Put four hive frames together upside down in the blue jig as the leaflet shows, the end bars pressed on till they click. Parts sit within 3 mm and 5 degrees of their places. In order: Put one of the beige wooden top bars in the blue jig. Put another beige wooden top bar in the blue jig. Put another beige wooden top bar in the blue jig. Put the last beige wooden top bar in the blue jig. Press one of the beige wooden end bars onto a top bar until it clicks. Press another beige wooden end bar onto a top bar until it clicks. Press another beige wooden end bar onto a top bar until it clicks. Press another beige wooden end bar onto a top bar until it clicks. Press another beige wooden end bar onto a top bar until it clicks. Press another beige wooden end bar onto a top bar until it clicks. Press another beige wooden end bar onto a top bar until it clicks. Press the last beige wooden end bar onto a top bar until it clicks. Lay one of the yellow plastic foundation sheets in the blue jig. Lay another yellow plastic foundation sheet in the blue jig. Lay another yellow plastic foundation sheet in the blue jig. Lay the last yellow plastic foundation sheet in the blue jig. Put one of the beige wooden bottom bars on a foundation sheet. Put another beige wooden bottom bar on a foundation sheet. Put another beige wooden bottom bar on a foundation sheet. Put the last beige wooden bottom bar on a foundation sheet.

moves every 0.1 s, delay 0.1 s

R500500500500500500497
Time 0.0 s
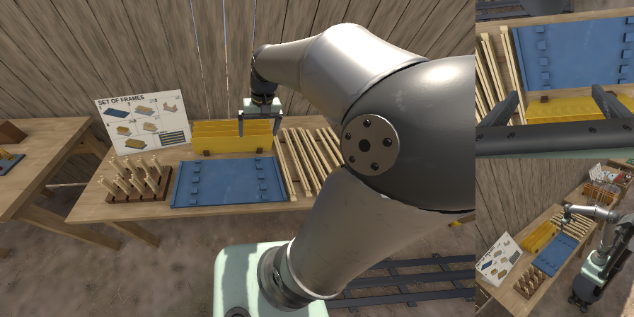C550 R519597358500600500400500493110e535520271

R502503502
R506508504500500500490
R512517508
R519526513500500500488
R524534518
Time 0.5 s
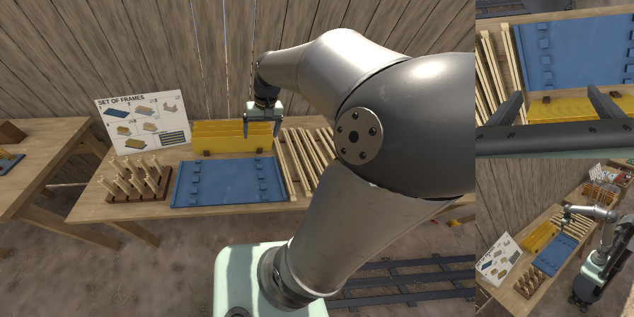C550 R522602361500600500400500493086e534521273

R528538520500500500488
R529540520
R529541520501500500488
R529540520
R529540520500501500492
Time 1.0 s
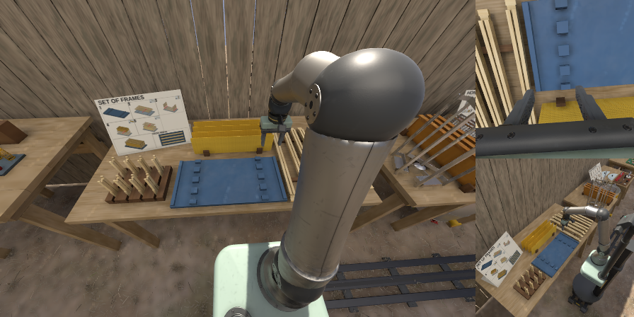C550 R539626373500600500400500493062e533526293

R529540521
R529540520501500500490
R528540519
R527540519500500499491
R522537516
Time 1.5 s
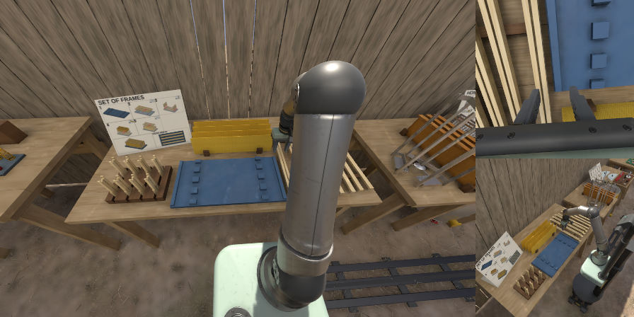C550 R554646383500600500400500493035e536534309

R515530511
R509520506501500500500
R503510503
R500503501
hold
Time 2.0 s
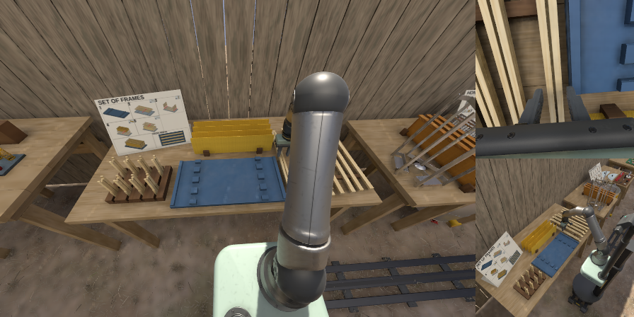C550 R560658387500600500400500493035e540542321

hold
R500500500
R500503500
R500508499
R500515499
R501519500
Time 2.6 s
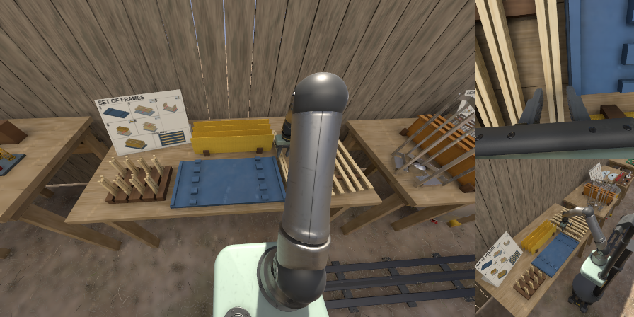C550 R559660387500600500400500493035e540542321

R501516500
R500510500
hold
R500501500
R500500500500500500465
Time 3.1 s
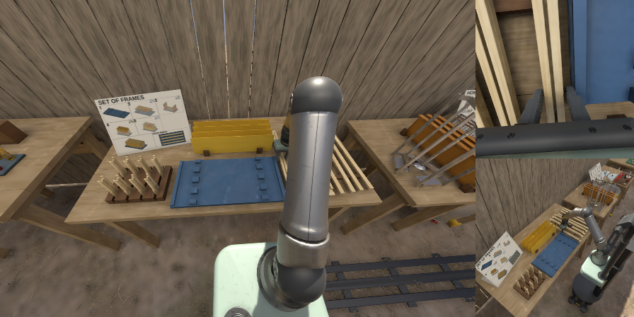C550 R560667387500600500400500493035e541546325

hold
hold
hold
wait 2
R500493500
R500484500
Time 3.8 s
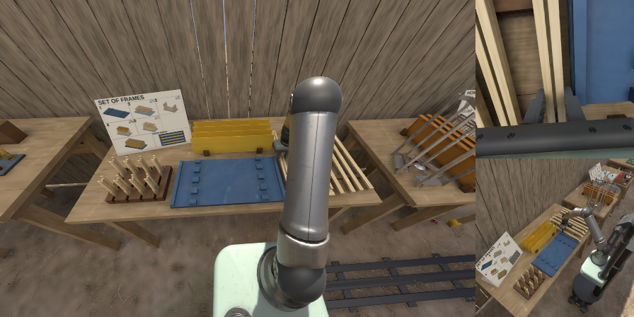C550 R560667387500600500400500493027e541546325

R500470500
R500459500
R500450500
R500446500
R498445500
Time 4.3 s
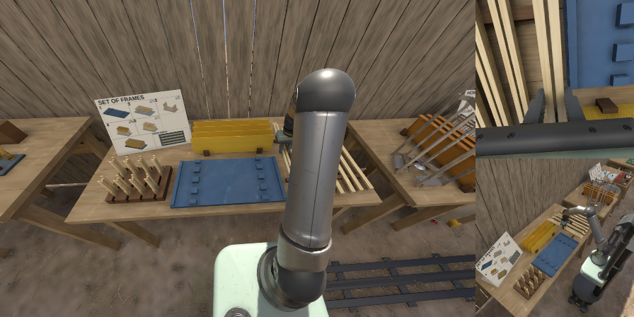C550 R560649387500600500400500493027e539538316

R493446500500501500500
R484451499500502500500
R476458497500504500500
R471469497500510500500
R468480496500516500500
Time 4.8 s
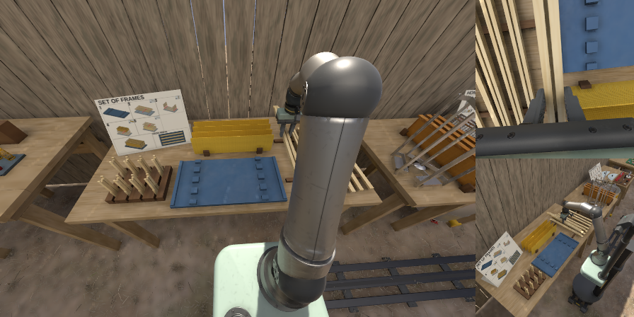C550 R553621386500600500400500497027e537530303

R463488496500518501500
R459492496500519501500
R455496495499519500500
R452499494499518500500
R451500495500518500500
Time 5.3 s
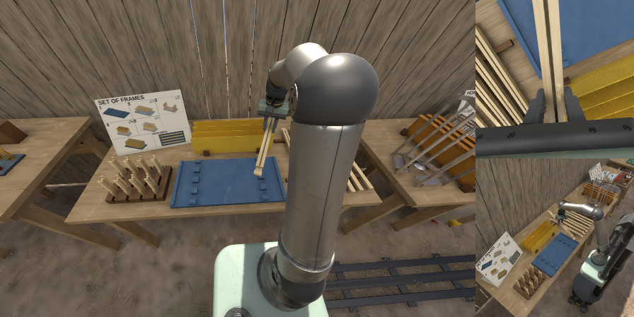C550 R532614384500600500405500531027e530528298

R451500495500519500500
R452502495500519501500
R455505495500519501500
R460509495500519500500
R464513496500518500500
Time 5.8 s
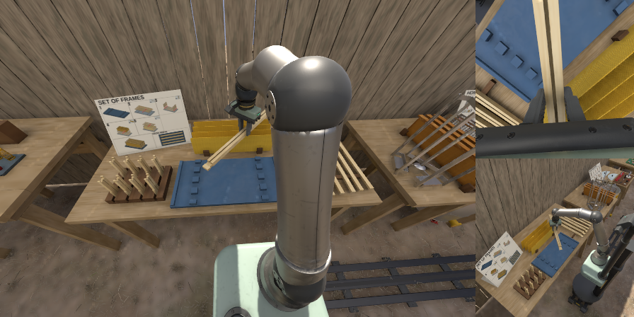C550 R506615381500600500422500563027e522528297

R470519497500518500500
R476525498500519501500e482507505
R482530498500519501500e483508506
R486534498500518500500
R492540499500518500500
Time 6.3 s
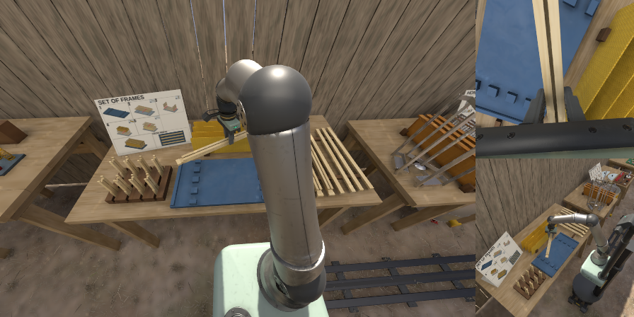C550 R490627379500600499450500586027e513532300

R496545500500519500500
R499547500501519500500
R500547500501517500500
R500539500500514500500
R500529500500511500500
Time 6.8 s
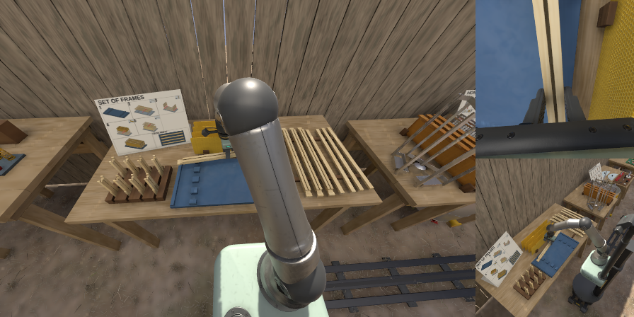C550 R488652379500600500483500599027e504540308

R500517499
R500507500
R500502500500500500500
hold
hold
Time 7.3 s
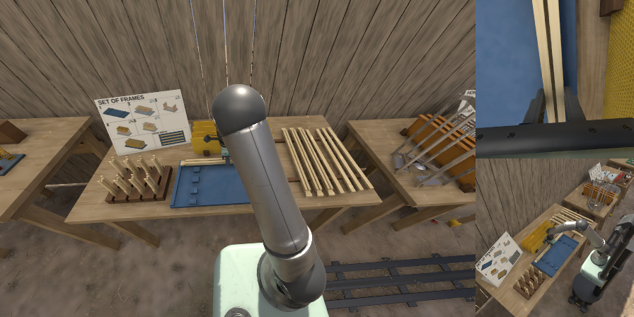C550 R488661379500600500493500600027e501543311

hold
R501503500
R502506500
R501508500
R500509500
R500509500
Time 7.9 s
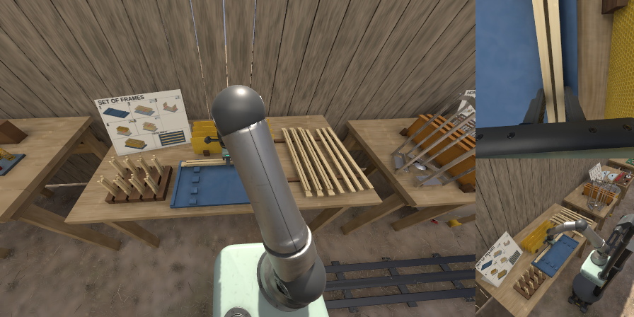C550 R488663379500600500493500600027e501544312

R500507500
R500503500
R500501500
hold
hold
R500501500500500500512
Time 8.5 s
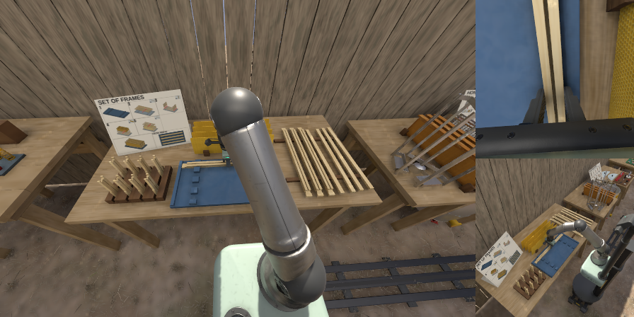C550 R488666379500600500493500600027e500546314

hold
R500500500
hold
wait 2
R500494500
R500485500500499500500
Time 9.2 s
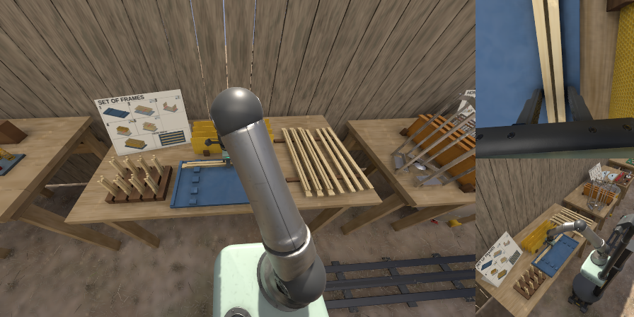C550 R488666379500600500493500600039e500546314

R501473500500494500500
R504464500500489500500
R510460501500485500500
R515462502500483500500
R522468504500482500500
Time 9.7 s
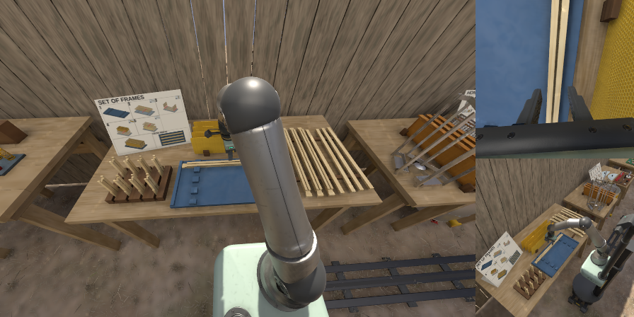C550 R491648379500600500474500597039e506539307

R529474505500482500500
R536481506500482500500
R542487506500482500503
R548494507500482499500
R551498508500482499500
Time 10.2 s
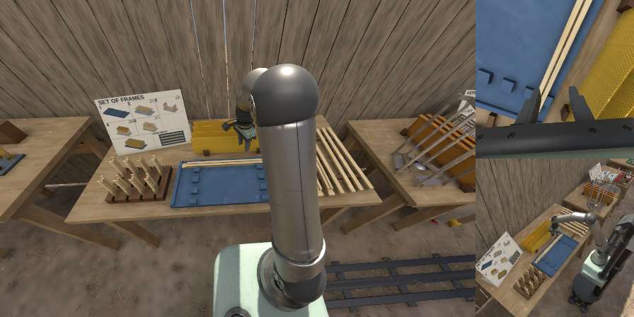C550 R510637382500600500443499582042e518533304

R553500508499482500500
R553500508499482500500
R553500508500482500500
R553500508501482500500
R554500508500483500500
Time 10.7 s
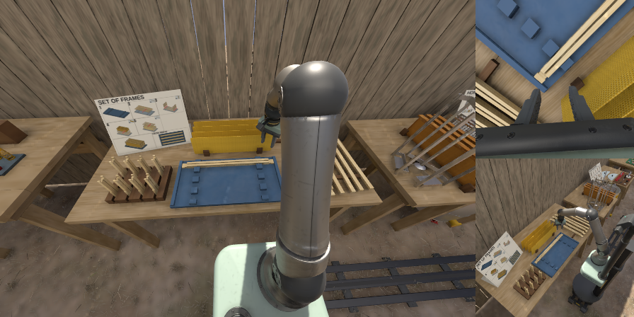C550 R540637387499600500418500558042e530533308

R552501508500483499500
R550505507500482499500
R547509507500482500500
R541516507500482500500
R534522505501481500500
